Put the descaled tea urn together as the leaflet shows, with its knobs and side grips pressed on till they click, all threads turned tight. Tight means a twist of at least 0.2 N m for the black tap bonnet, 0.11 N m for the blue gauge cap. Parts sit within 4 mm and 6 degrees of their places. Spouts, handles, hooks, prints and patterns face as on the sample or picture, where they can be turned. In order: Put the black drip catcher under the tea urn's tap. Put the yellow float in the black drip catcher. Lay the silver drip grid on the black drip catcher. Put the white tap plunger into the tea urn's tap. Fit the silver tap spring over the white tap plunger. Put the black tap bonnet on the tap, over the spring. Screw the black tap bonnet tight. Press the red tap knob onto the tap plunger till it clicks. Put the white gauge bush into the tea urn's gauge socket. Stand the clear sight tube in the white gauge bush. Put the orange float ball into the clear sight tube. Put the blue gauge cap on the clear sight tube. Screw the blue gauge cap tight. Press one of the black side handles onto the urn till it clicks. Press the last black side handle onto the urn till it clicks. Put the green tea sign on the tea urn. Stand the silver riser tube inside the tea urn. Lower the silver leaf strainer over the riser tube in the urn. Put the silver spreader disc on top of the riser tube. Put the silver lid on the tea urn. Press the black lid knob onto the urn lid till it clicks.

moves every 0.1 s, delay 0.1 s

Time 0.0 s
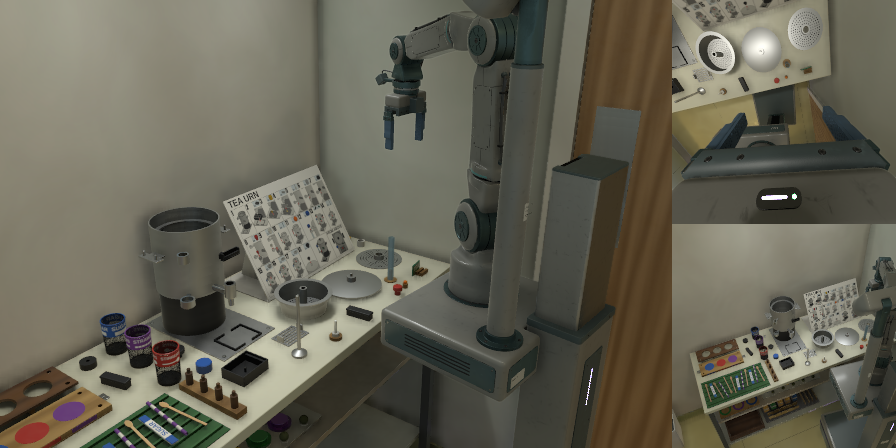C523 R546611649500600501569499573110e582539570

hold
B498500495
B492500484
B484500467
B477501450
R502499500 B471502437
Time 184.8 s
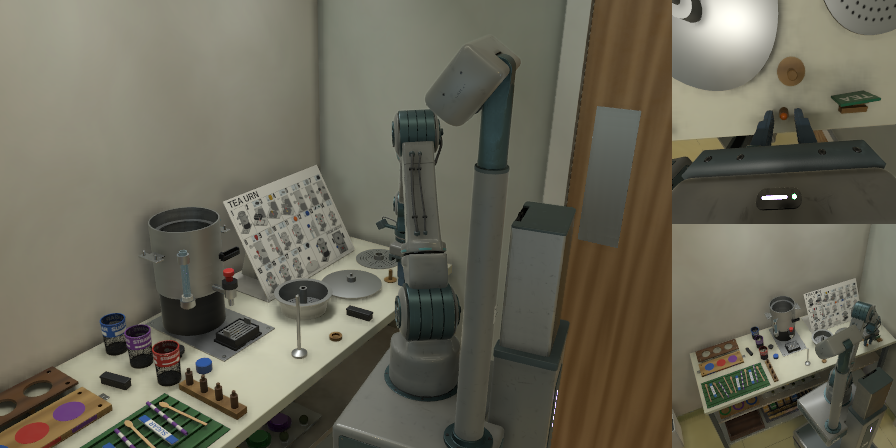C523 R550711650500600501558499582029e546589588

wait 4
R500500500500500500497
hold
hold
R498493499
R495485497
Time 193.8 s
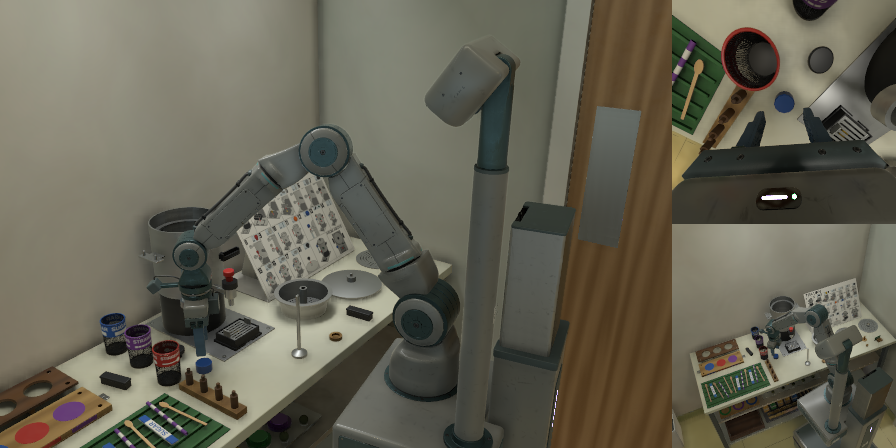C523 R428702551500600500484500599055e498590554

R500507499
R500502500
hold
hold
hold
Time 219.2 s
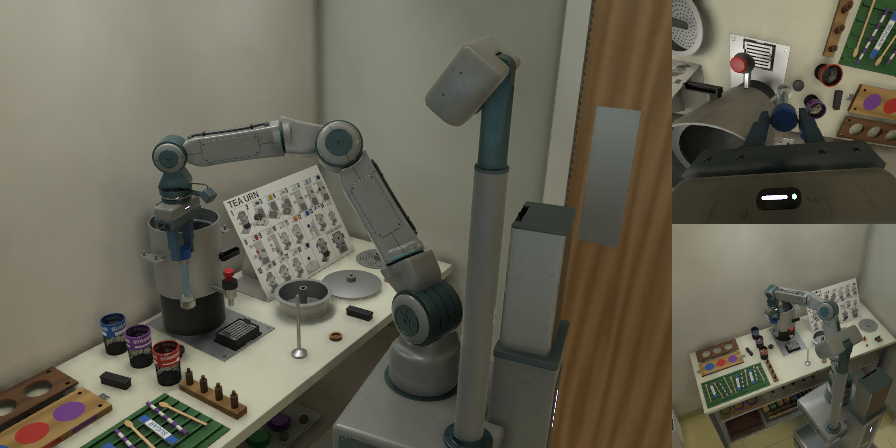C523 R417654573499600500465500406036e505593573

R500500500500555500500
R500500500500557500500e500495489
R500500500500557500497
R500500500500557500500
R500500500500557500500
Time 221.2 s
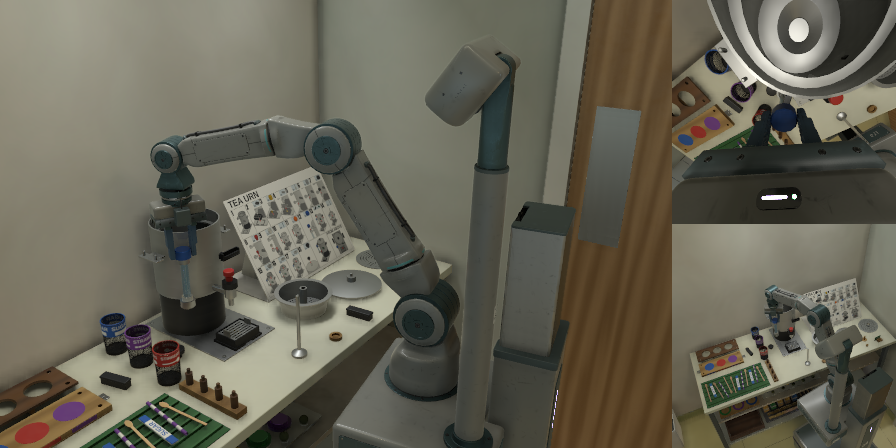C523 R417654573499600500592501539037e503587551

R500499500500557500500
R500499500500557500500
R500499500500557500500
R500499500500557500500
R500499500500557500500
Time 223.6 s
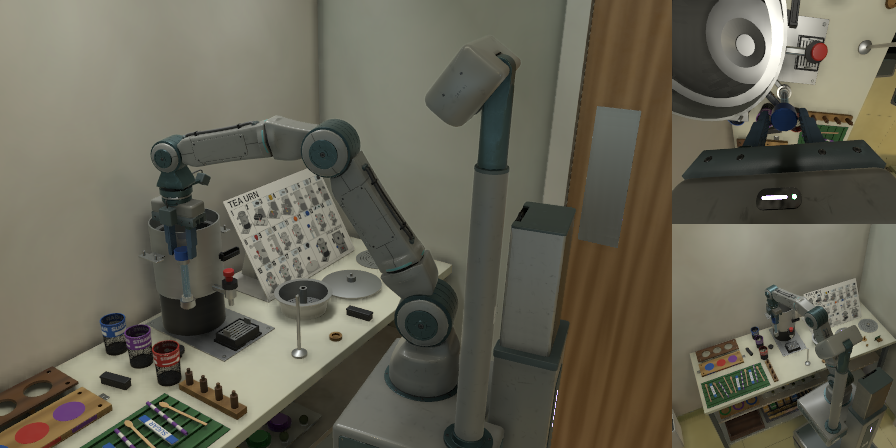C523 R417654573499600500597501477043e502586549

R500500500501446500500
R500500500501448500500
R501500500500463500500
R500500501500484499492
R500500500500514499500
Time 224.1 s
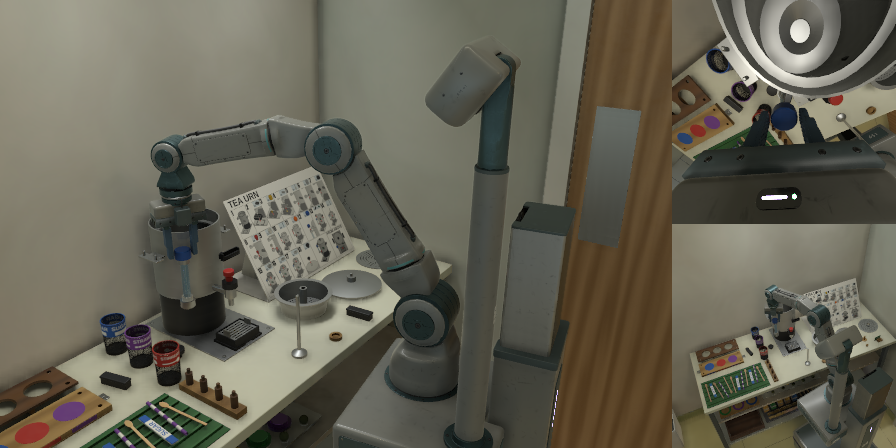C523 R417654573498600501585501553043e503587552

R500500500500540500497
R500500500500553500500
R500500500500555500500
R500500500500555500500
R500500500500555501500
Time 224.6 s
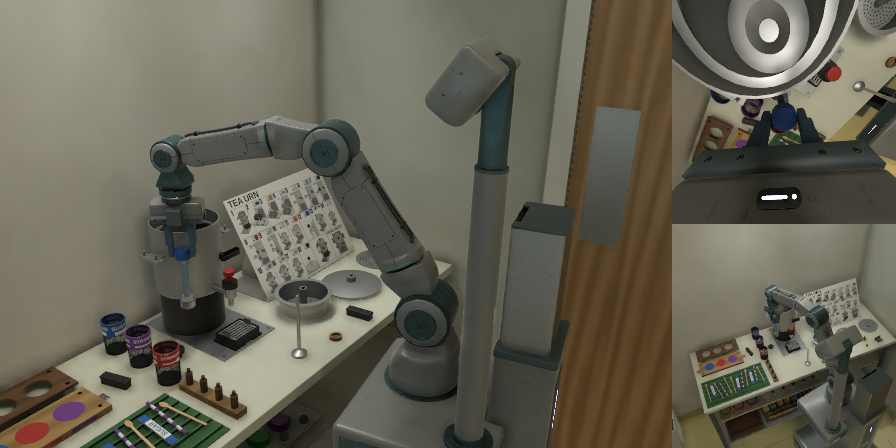C523 R417654573499600501599501483037e502587548

R500500500500555500500
R500500500500554500500
R500500500500554500500e499499495
R500500500500551500500
R500500500500493500500
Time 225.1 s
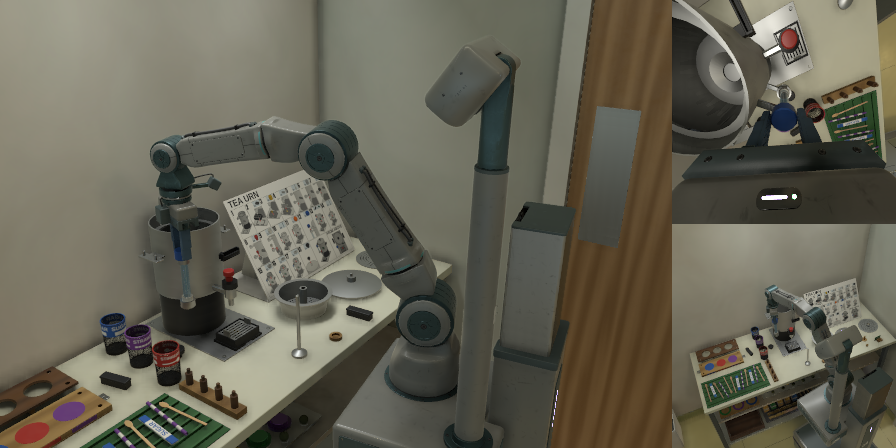C523 R417654573499600500542501409037e500586545

R500500500
hold
hold
hold
R500500500500497501506
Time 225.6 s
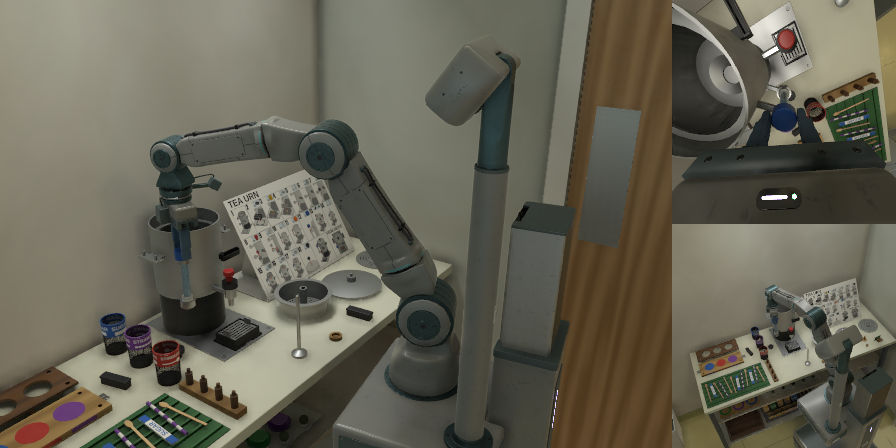C523 R417654573499600500555501416036e501586545

R499501500500494501495
R500501500500495500490
hold
hold
R500501500500502500500
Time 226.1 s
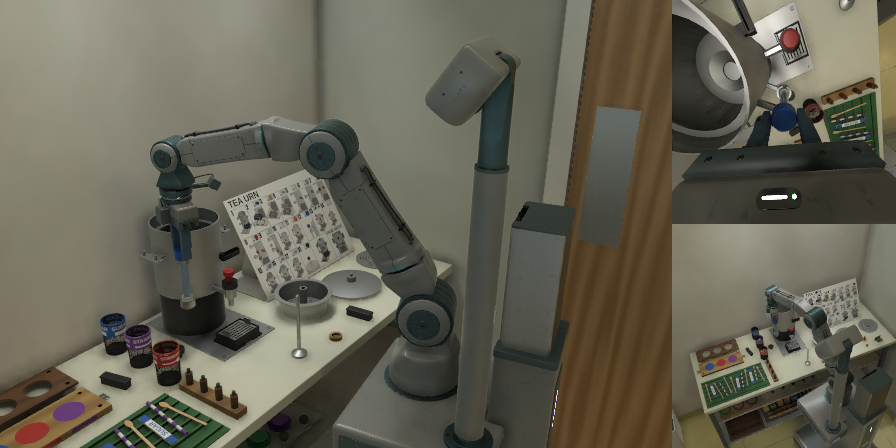C523 R417654573499600500560501420036e501586546

R500501500500513500500
R500500500500525500500
R500500500500529500500
R500500500500525500500
R500500500500519500500
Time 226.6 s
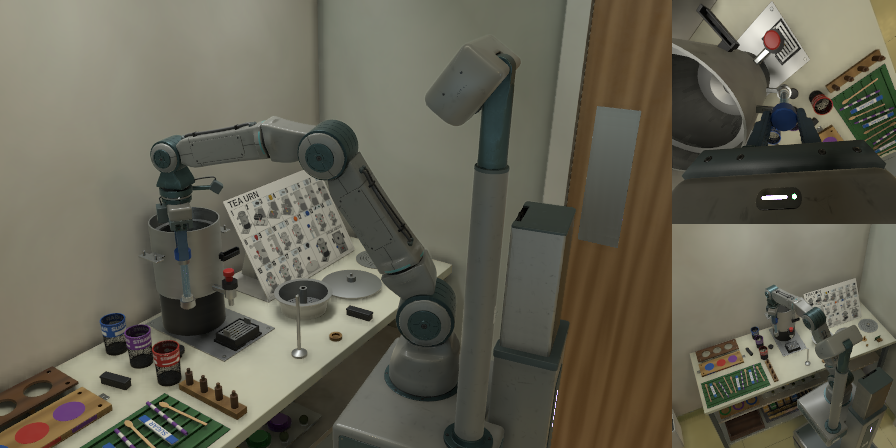C523 R417654573499600500528501404037e500586544

R500500500500514500504
R500500500500508500500
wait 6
R501501500
hold
hold
R500500500500500500500
hold
hold
hold
R500500500500500500510
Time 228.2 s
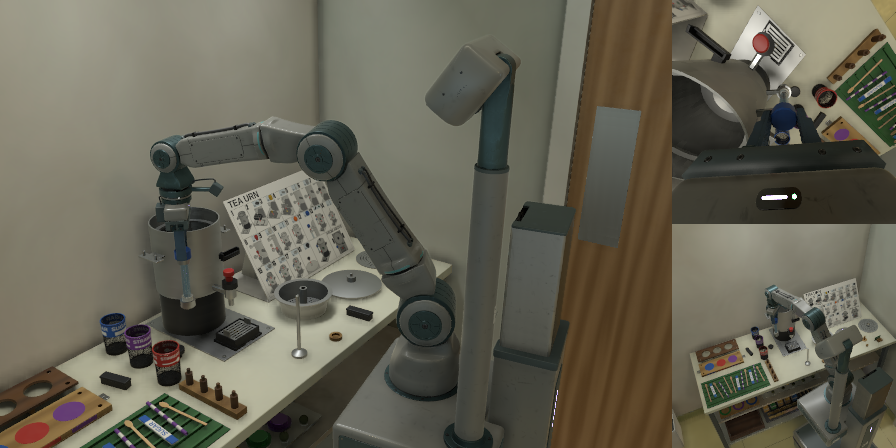C523 R417654573499600500517500402036e500587544

R500500500500500500506
hold
hold
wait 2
R501492500500502500500
R500483500
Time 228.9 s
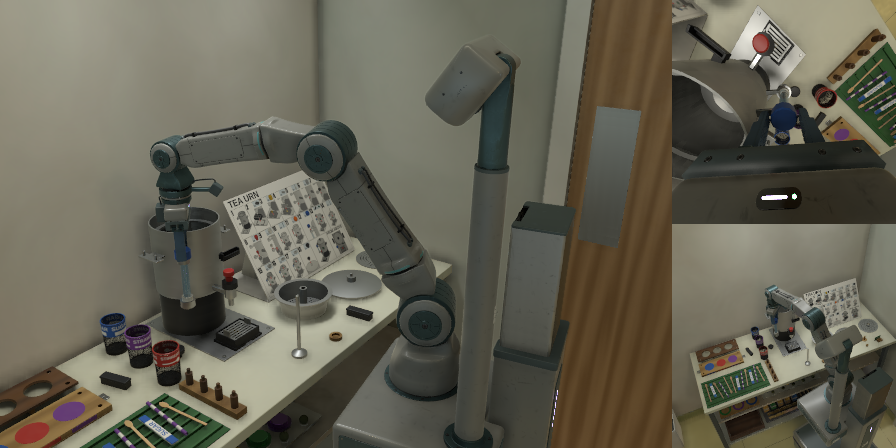C523 R417654573499600500517500402042e500587544

R499476499500500500500
R496475496500497500500
R492483492500495500500
R488494488500493500500
R483508484500490500500
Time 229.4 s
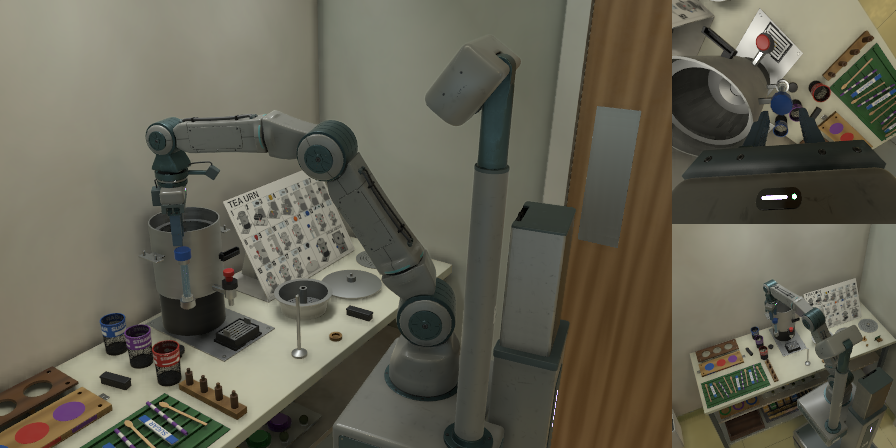C523 R415644570499600500521501402042e499587543

R479517480500487500500
R476526477500485500500
R475531476500483500500
R476535477500482500500
R476536477500482500540
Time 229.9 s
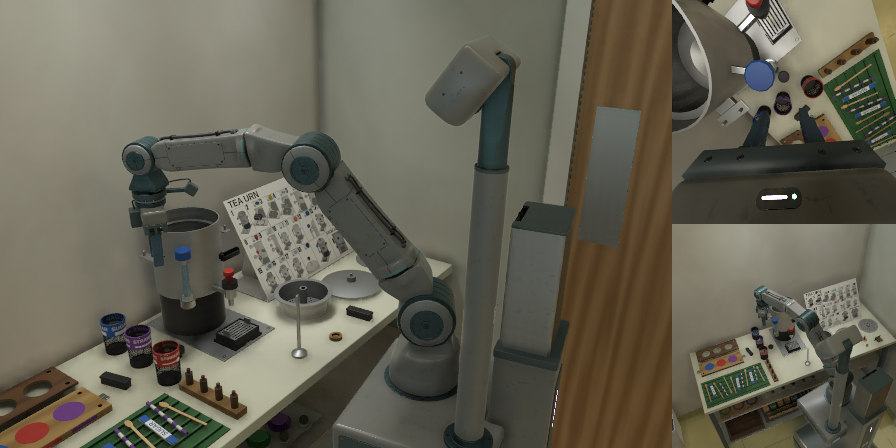C523 R404655559499600500545501411042e489594541

R477537478500482500540
R477537478500481500540
R478538479500481501516
R479539480500482501500
R480540481500482500500
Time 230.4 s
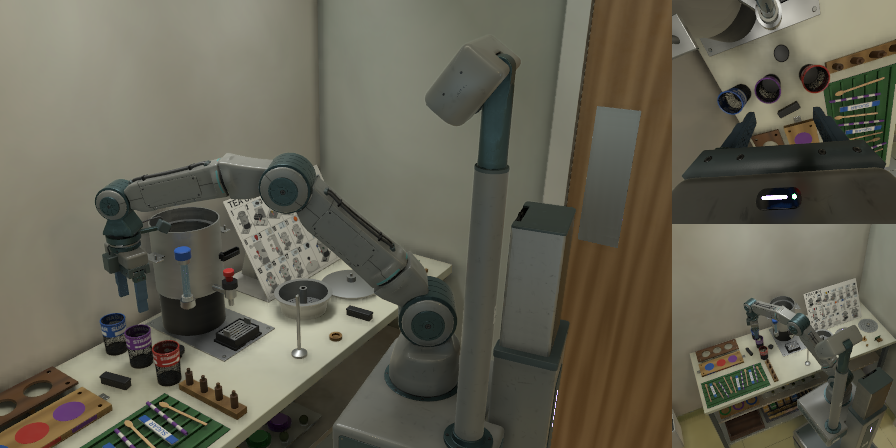C523 R392675547499600500572501431089e478604538

R481541482500482500500
R483541484500483500500
R487539487500484501500
R491535491500487501500
R494530494500491500500
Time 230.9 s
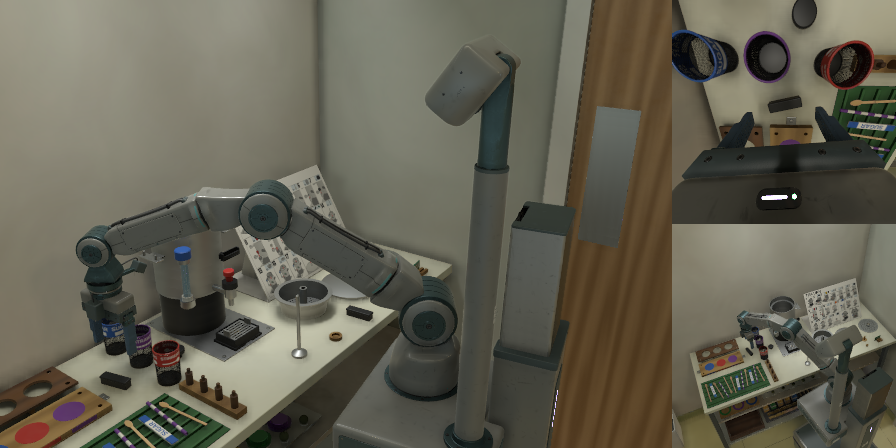C523 R384696538499600500590501456089e469616536

R497523497
R499516499
R500507500
R500502500
R500500500
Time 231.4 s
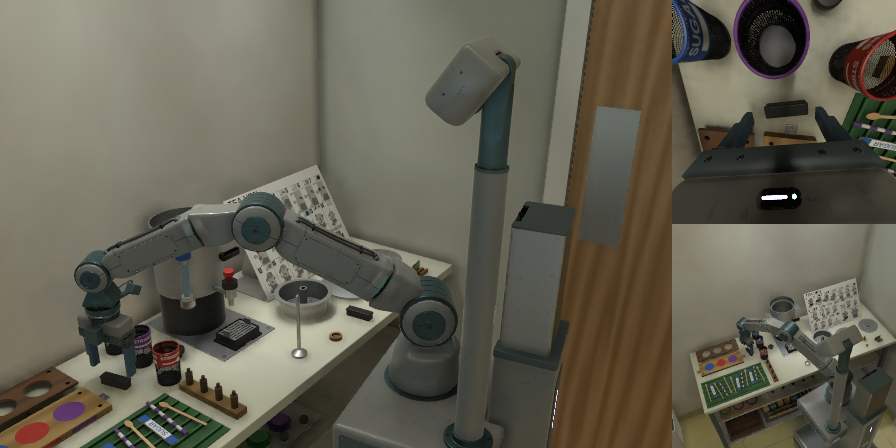C523 R383705537499600500592501461089e467620536

R501500500500499500500
hold
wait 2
R501501499500499500500
R502502498500498500500
R502504498
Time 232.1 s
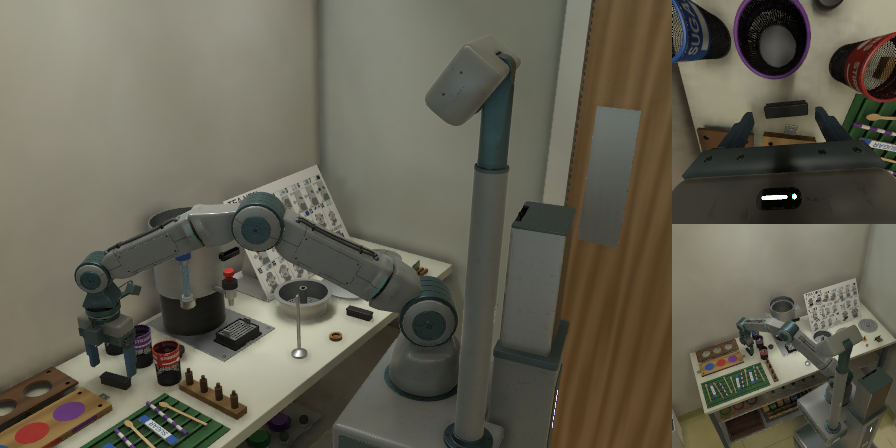C523 R383705537499600500593501463089e467619536

R501505499
R500506499
R500507500
R500510500
R500513500
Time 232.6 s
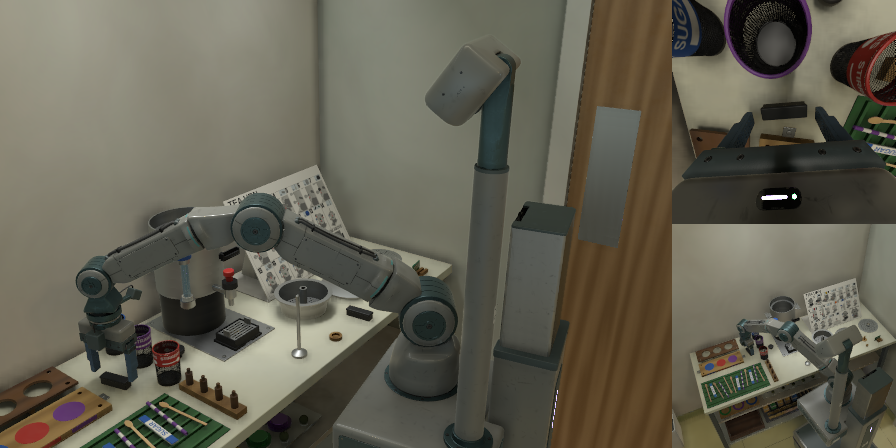C523 R383708536499600500593501463089e467620536

R500511500
R501507500
hold
hold
hold
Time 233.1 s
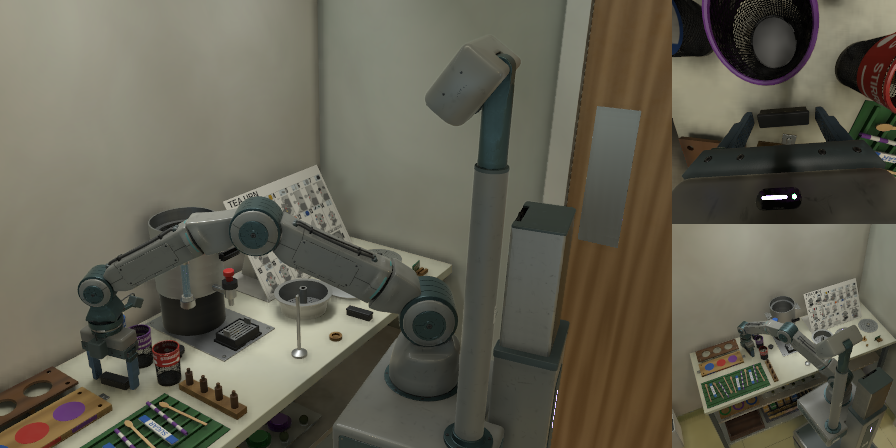C523 R384713536499600500593501463089e466622536

R499499500500500501460
R499499500500500500460
R500500500500500500460
R500500500500500500490
R501500500500500500490
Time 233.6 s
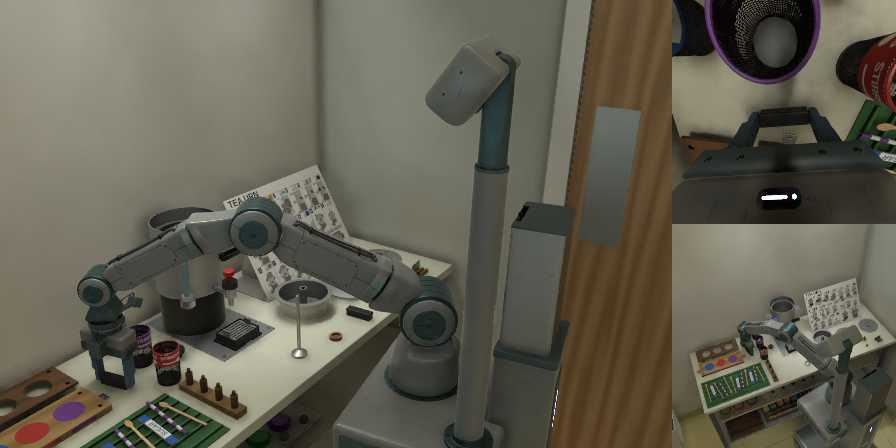C523 R383712536499600500593501463069e466622536

R500500500500500500490
hold
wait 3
R500490501
R501480502
R502468506500502500500e508487506
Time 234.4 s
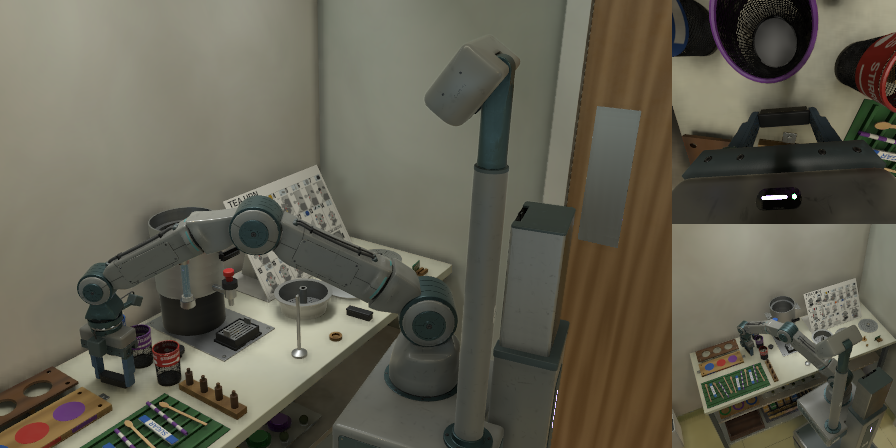C523 R383708537499600500593501463069e467620536

R504461511500503500500
R506454519500504500500
R508452524500505500500
R509454528500506499500
R510455531500506499500
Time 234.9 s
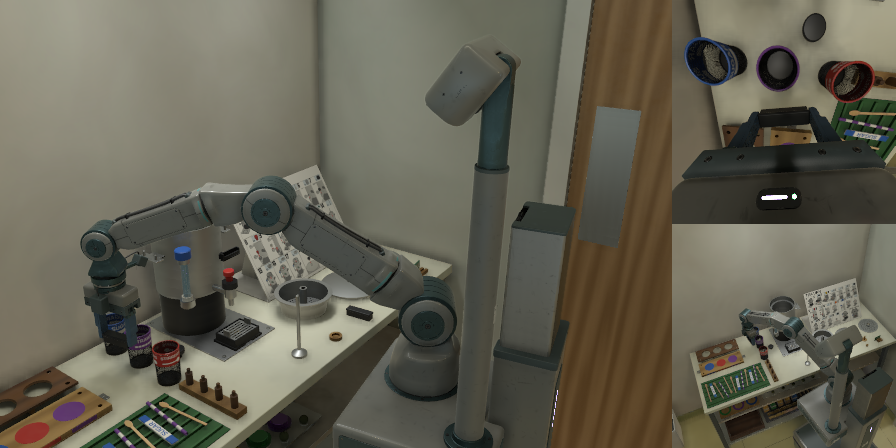C523 R386688545498600501590502457069e472612539

R511457533500505500500
R511458535500505500500
R511459536500505500500
R511460537500506500500
R511462537500505500500
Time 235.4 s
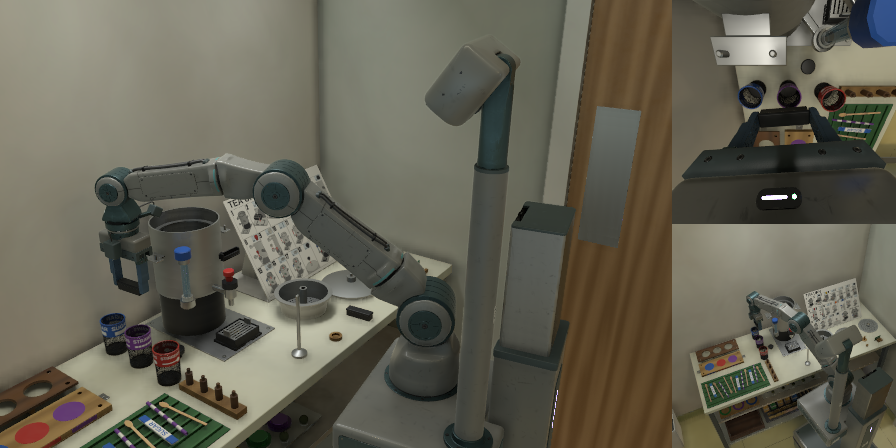C523 R391664565499600501585501447069e478606548

R511466535500505500500
R509473531500504499500
R509480526500503499500
R506492518
R504500512
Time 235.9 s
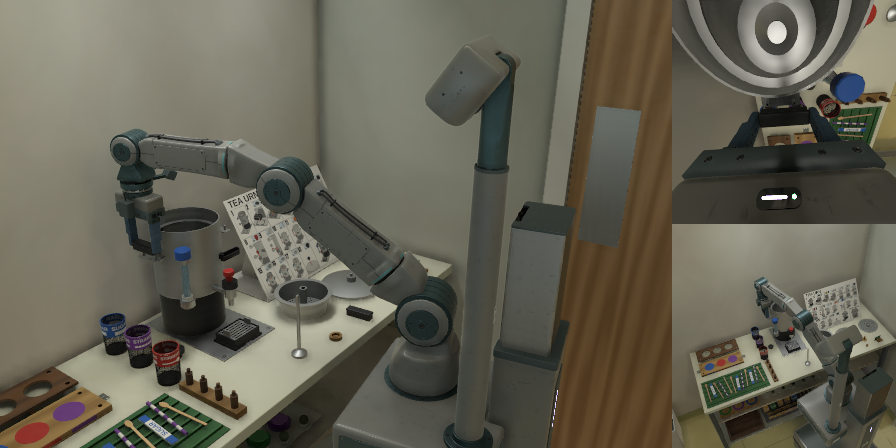C523 R395651580499600500582501442069e479607554

R501503505
hold
R500500500
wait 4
R500501500
R501503500500501500500
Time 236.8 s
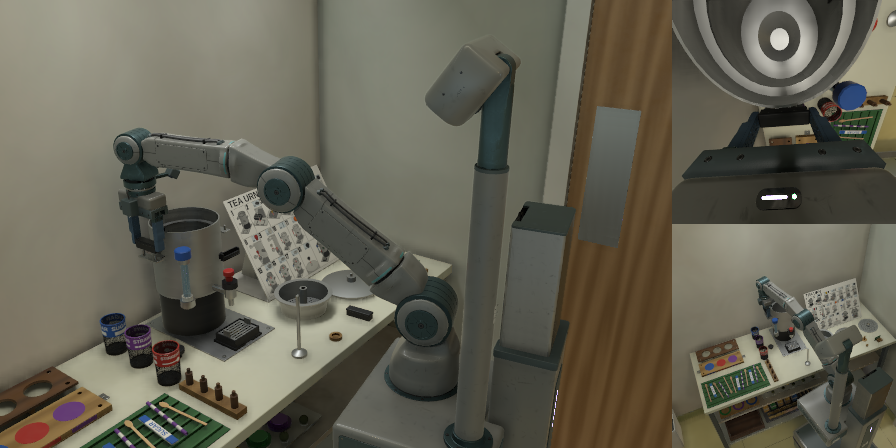C523 R396652581499600501582501442069e479607555

R501505500
R501505500
R500505500
R500503501
R500503500
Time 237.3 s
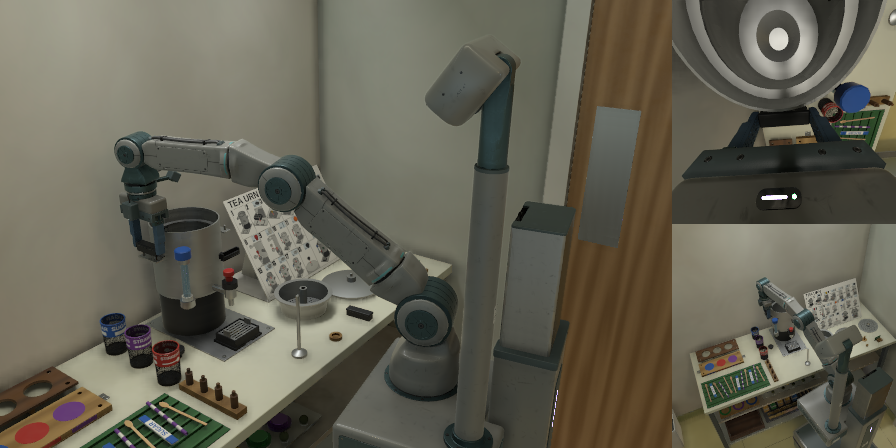C523 R396655582500600501581501442069e479606555

R500503500
R500503500
R500504500
R500505500
R500504500
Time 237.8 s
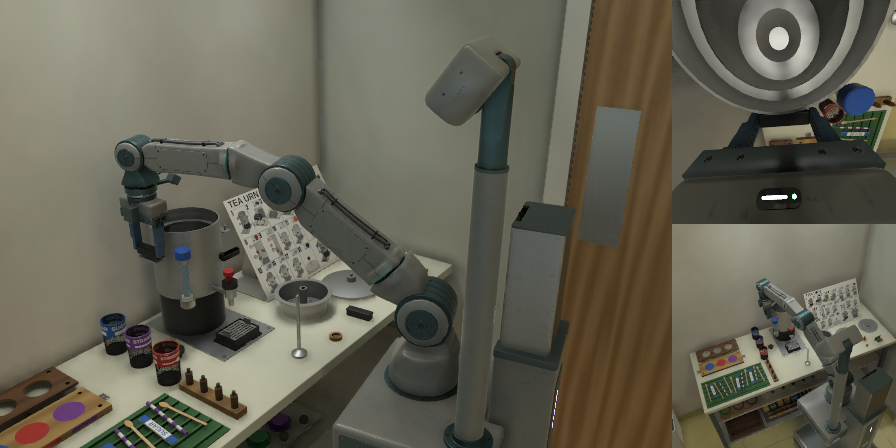C523 R396657582500600501581501442069e480606555

hold
hold
R500501500
R500503500
R500505500
R501507500
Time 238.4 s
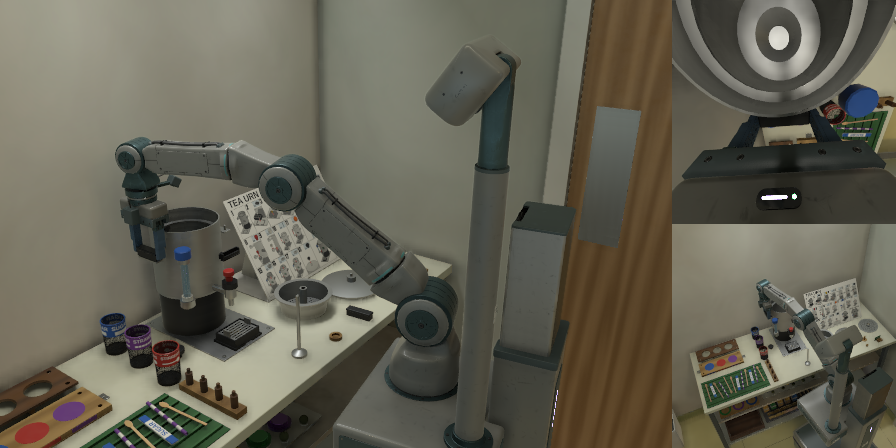C523 R396657582499600501581501442069e480606555

R501509500
R500512500
R500514500
R500517500
R500519500
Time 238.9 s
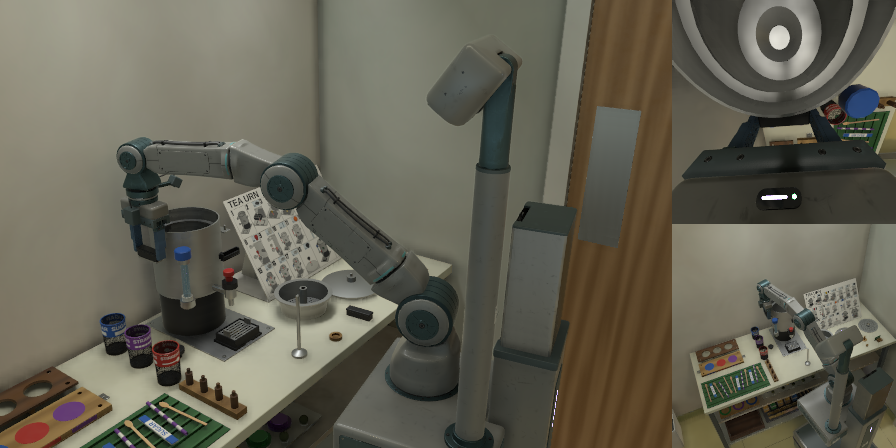C523 R396657581498600501581502442069e480605554

R501521501
R501522501
R499501501500500500500
R500501501500500499500
hold
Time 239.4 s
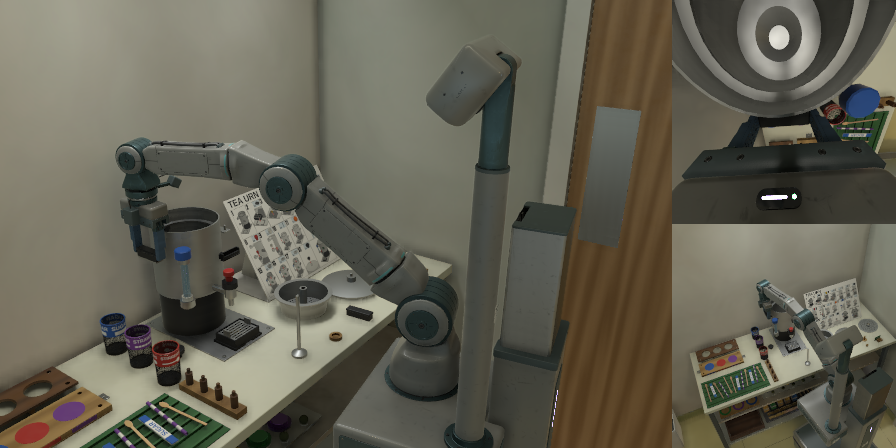C523 R396658581499600501581502442069e480606554

hold
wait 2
R501501501500500500510
R501501501500500499508
hold
hold
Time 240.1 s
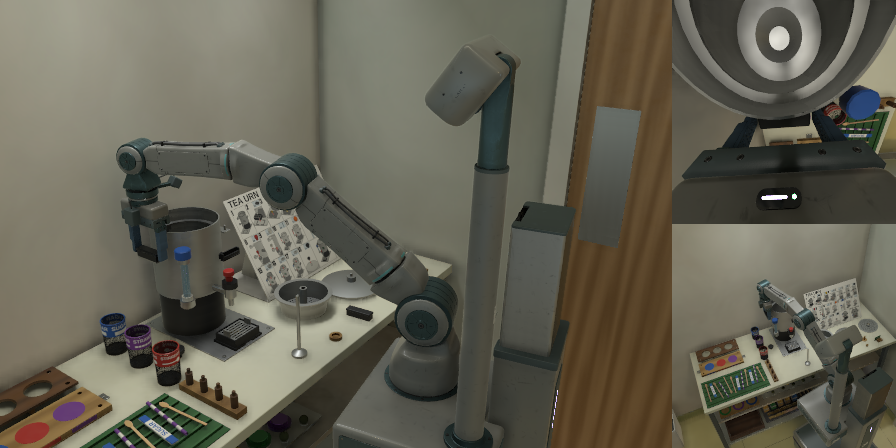C523 R396658582499600501581501442078e480606555

hold
hold
hold
R500491500
R501482499
R504479496500499501500
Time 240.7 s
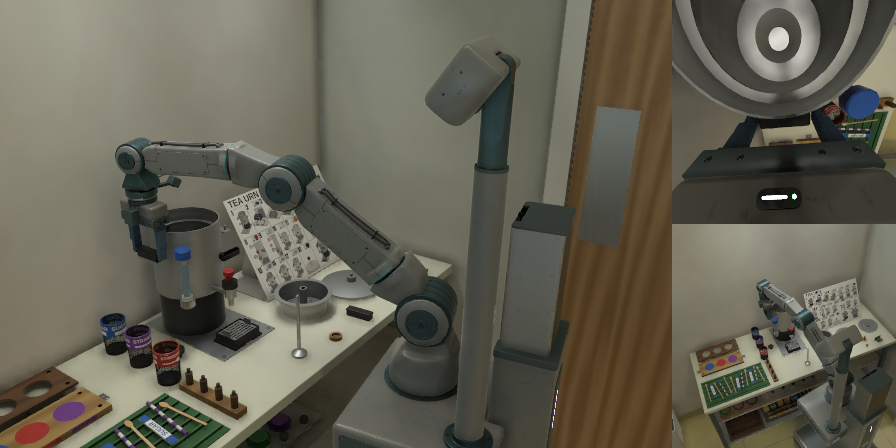C523 R396655582500600501581501442077e479606555

R510481491
R521483484499497500500
R532485478499496500500
R542488476499496501500
R549491478499496501511
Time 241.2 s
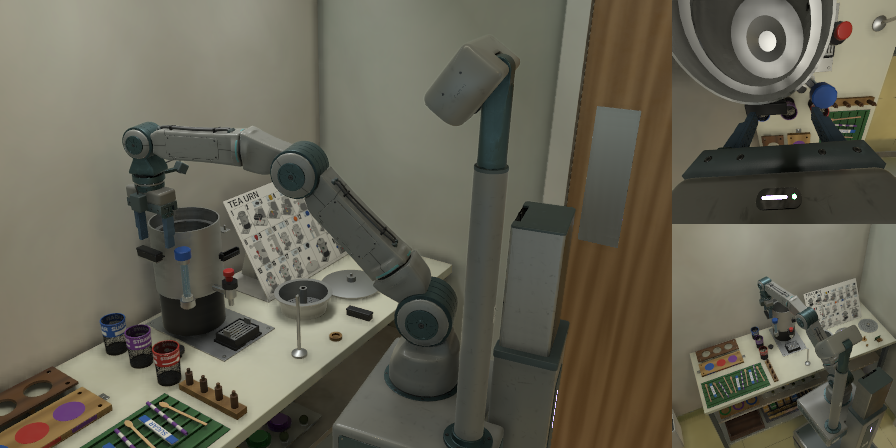C523 R407647575499600500584501445077e494591549

R554497484499496500500
R556502492499497500500
R556507499500498500500
R555512505
R553516509500499499500
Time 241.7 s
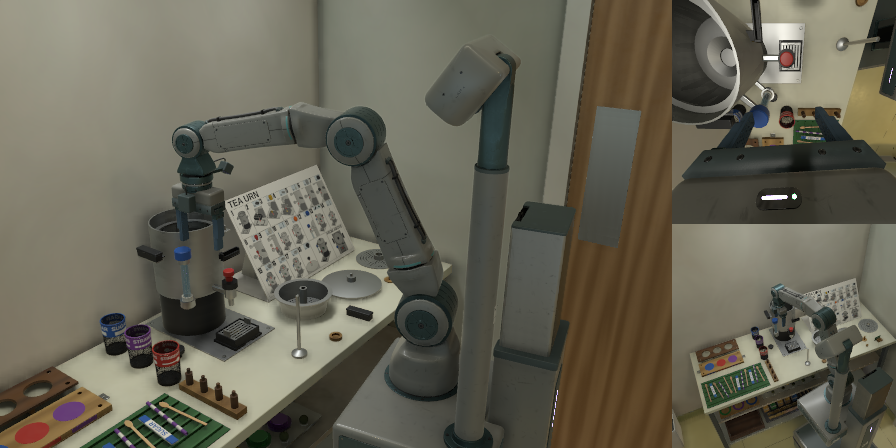C523 R435647571497600499587502450088e521577543

R552519512499499499500
R551522515
R549524516
R547525517
R546526518
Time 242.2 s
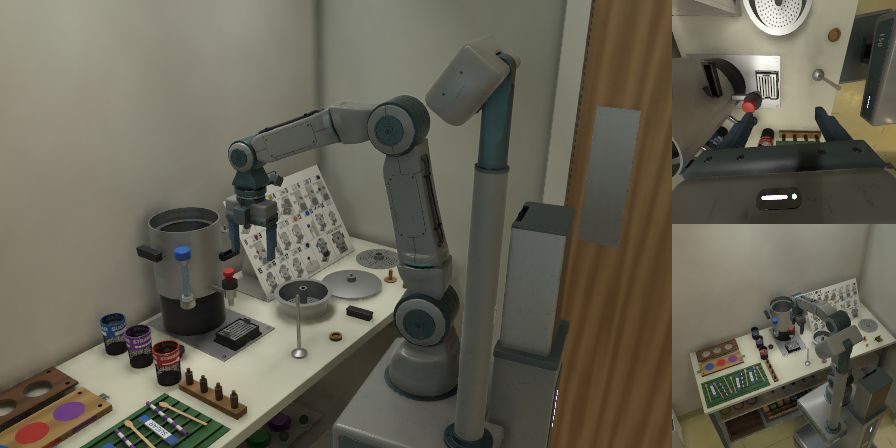C523 R459657578498600499587501451088e535573540

R546527519
R545529520501500499500
R544530520
R543530520
R542530521
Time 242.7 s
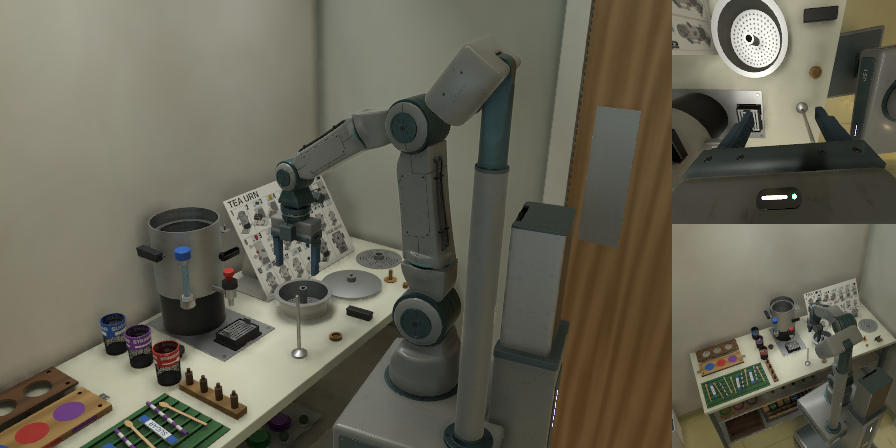C523 R482672589498600499587501451088e542573539

R542531521
R541533521
R540533521501501499500
R539533520
R536532519
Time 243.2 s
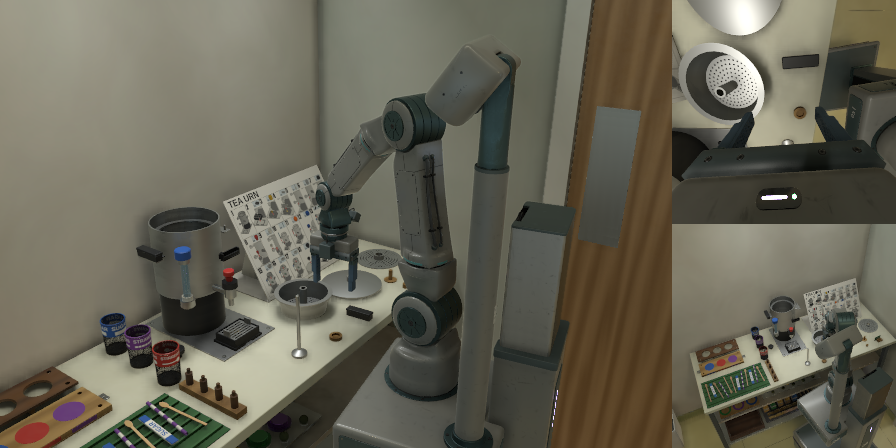C523 R505691602499600500587501451088e538574547

R529530516
R522526512
R513520507
R507515503
R502508501
